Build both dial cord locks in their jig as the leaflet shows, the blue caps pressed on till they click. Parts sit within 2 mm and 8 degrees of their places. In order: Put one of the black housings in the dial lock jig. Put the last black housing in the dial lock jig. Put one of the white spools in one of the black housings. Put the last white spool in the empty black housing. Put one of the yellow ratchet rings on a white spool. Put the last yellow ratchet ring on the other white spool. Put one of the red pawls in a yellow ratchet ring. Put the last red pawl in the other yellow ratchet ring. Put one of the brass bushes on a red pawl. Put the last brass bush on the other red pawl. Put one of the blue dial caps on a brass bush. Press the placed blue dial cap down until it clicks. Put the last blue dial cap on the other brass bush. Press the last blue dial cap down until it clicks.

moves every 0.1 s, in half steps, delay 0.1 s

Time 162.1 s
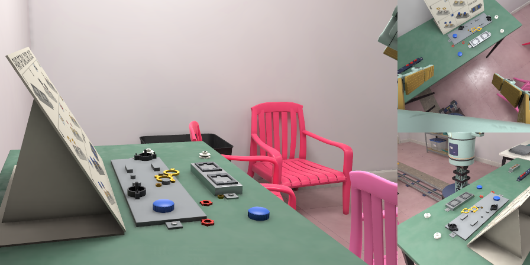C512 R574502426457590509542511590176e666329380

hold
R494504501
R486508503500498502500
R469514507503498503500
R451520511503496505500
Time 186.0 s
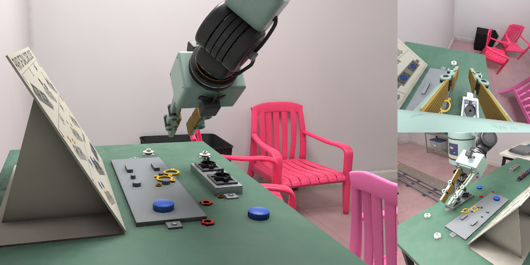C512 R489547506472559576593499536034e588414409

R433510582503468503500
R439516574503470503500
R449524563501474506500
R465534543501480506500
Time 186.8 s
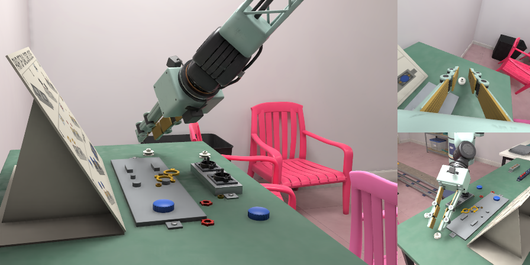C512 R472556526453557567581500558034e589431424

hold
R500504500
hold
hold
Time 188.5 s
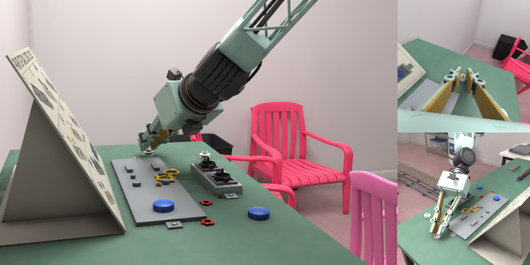C512 R472561526453557567582500558019e588435424

R500500500500500500481
hold
hold
hold
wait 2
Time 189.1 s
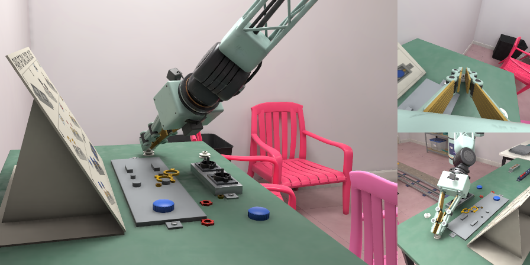C512 R472561526453557567582500558010e588435424

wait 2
R500488500
R500474500
R504450493500504500500
R513434485498508499500
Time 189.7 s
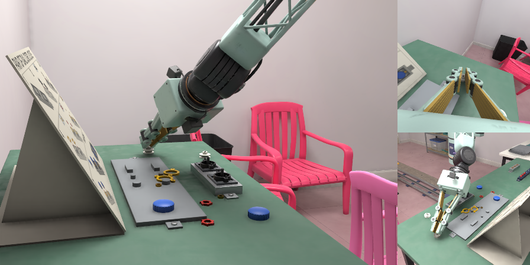C512 R472558526453557567582500558010e589431423

R526436469500518498500
R538454454500528498500
R548476441501538498500
R553484436501542498500
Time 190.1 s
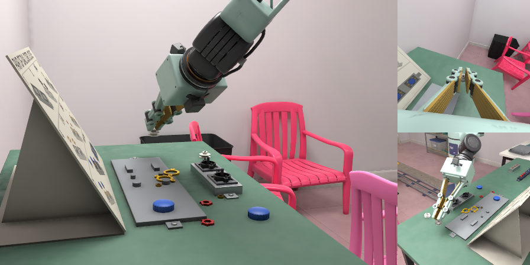C512 R478546519461557573588501547010e588419414

R554492434501544496500
R556492433501544496500
R556492431499544496500
R556492431499544496500
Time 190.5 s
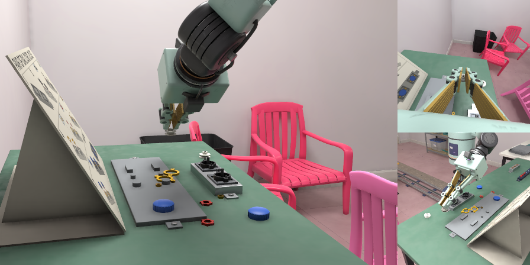C512 R489544506482557581598501521010e583416402

R556492431499544496500
R556494431499544496500
R554500434501542496500
R548510441501538496500
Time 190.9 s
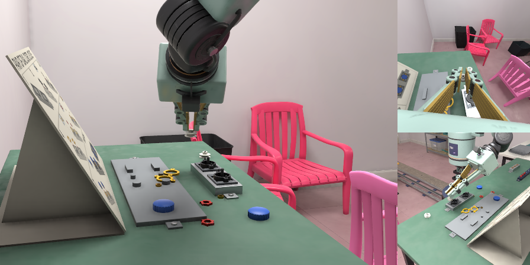C512 R502542490508557582599501489010e580416392

R534528459501528496500
R520540479500518498500
R508536490500508498500
R501522498
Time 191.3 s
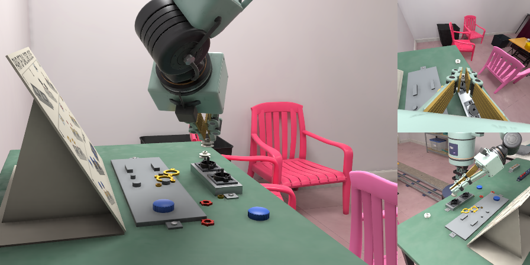C512 R507548485520557580597500476010e576424390

R500510498
hold
R502504500
hold
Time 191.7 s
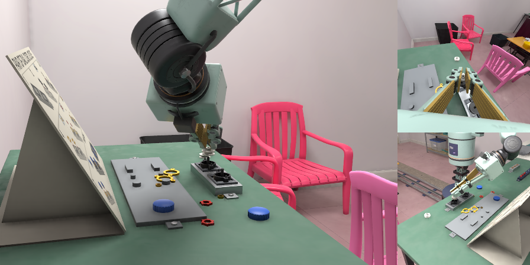C512 R507550484520557580597500476010e575425390

hold
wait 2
R500502500500498502500
R500504498
R500506498
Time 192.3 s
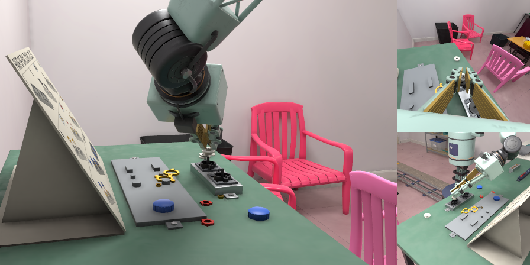C512 R507550484519557580597500476010e576424389

R498508499
R500516500
R500522500
R500524502
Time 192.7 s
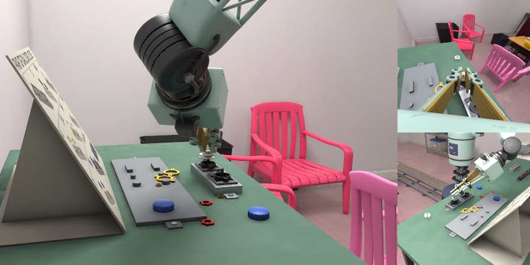C512 R507553484519557580597500476010e575427390

R500518500
R500512500
R500508500
hold
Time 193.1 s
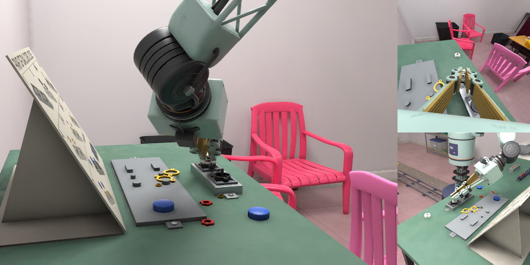C512 R507556484519557580597501477010e574429390

hold
hold
R500500500500500500510
R500500500500500500505
hold
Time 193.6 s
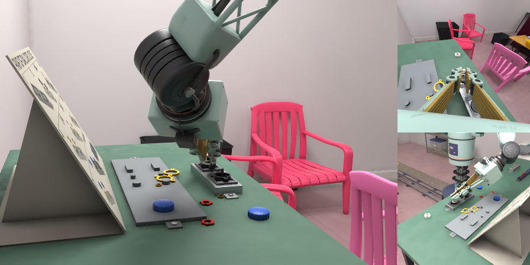C512 R507556484519557580597501477011e574429390

hold
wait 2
R500490500
R500478500
R499458506500498500500
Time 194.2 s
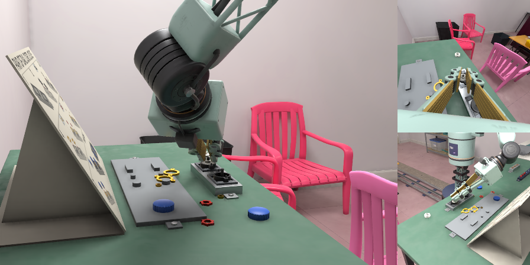C512 R507555484519557580597501477015e575427390

R500448518500494500500
R502458543498484500500
R502480567496474499519
R502498588496468499500
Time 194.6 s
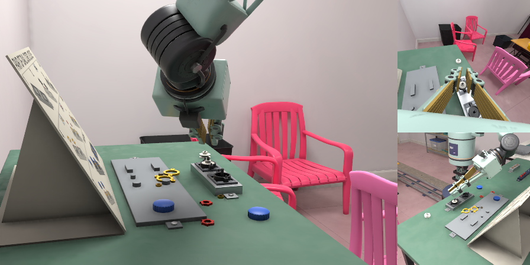C512 R507547490512557581599500485015e580418394

R501508592496466501500
R501510592496464501500
R501514592496464501500
R501518584496466501500
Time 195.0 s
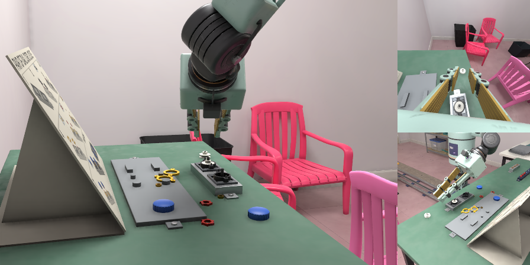C512 R507548509494559581600499508034e587413408

R501526572497470503500
R501532547497480503500
R500536525499488502500
R497528507
